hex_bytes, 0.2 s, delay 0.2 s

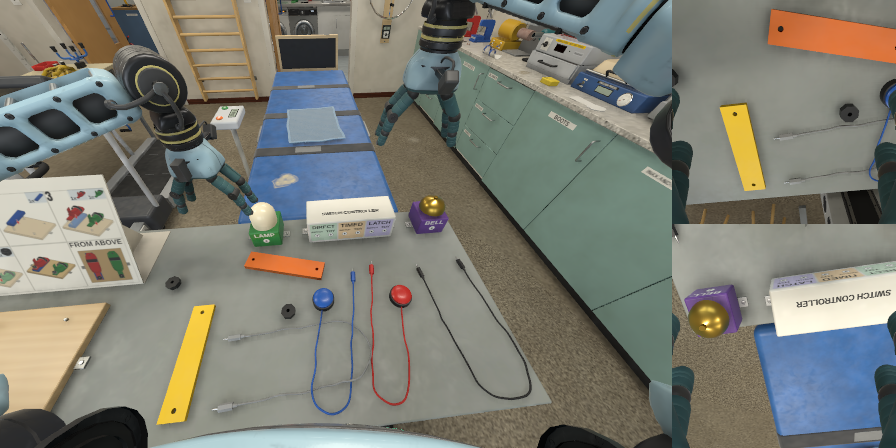R 152 212 415, 0 100 0, -100 0 3, 112, tips 19 -66 131, 19 66 131, -19 66 131, -19 -66 131. L -242 317 335, 0 100 0, 100 0 -3, 112, tips 19 66 131, 19 -66 131, -19 -66 131, -19 66 131. Base. Camera 587, 0 75 66, 100 0 0

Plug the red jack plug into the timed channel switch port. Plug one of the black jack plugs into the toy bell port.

84973C94F8048007C719F8008998008007678008007678008008998007F59118CB7F97F94FE18780076680080089A80080089A800800766800800800800
